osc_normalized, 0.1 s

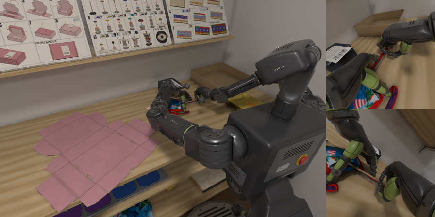R 614 -104 785, 45 2 -89, 89 2 45, 0, tips 18 37 107, 19 52 108, 6 45 63, -10 43 56, -22 42 51. L 604 -32 765, -27 -32 -91, -71 71 -4, 96, tips 16 10 124, 23 -116 120, 10 -107 127, -16 -134 108, -36 -120 89. Base. Camera -291 546 1466, 75 -34 -57, -40 -91 2

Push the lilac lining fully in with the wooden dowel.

[0.000, 0.000, 0.000, 0.000, 0.000, 0.000, 1.00, 0.000, 0.000, 0.000, 0.000, 0.000, 0.000, 0.000, 0.000, 0.000, 0.000, 0.000, 0.000, 0.000, 0.000, 0.000, 0.000, 0.000, 0.000, 0.000, 0.000, 0.000, -1.00, 0.000, 0.000, 0.000, 0.000, 0.000, 0.000, -0.013, -0.020, -0.009, 0.000, 0.000, 0.000, 0.000, 0.000, 0.000, 0.000, 0.000, 0.000]
